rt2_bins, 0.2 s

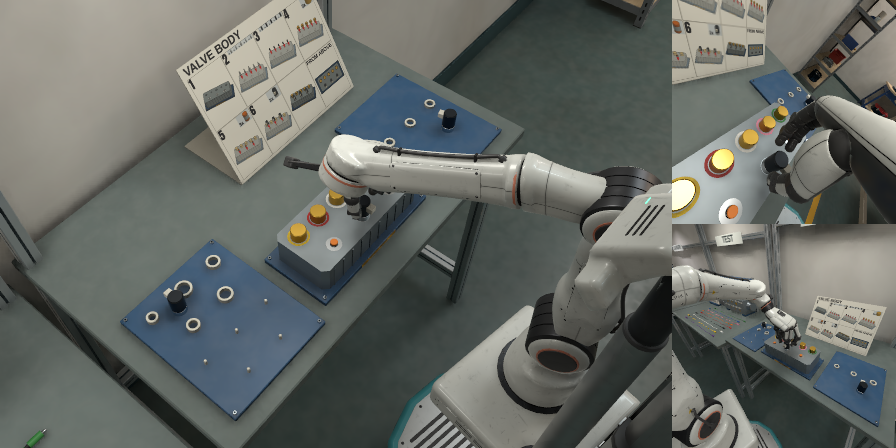R 512 90 130, 0 -1 -100, 49 -87 1, 47, tips 21 32 177, 34 100 178, 9 101 178, -14 57 90, -30 54 82. Base. Camera -111 679 1224, 45 -38 -81, -64 -77 0

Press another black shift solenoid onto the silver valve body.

0 131 116 144 128 128 126 166 128 128 128 128 128 128 128 128 128 128 128 129 128 129 129 128 128 128
